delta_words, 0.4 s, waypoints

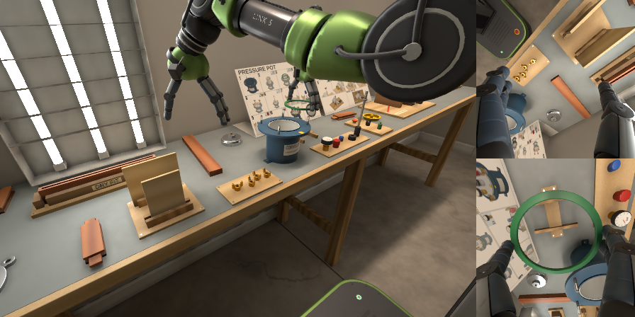R 242 278 914, 0 100 0, 48 0 -88, 126, tips 0 -72 145, 12 73 147, -12 73 145. L -109 185 530, 0 100 0, -97 0 25, 126, tips 0 75 145, 12 -74 147, -12 -74 147. Base. Camera 428, -2 50 87, 100 4 0

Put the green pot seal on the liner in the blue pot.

R left 72 up 28 near 123 tipaway 0 close 13t500514504i500493502m500484504 L right 0 B500500500
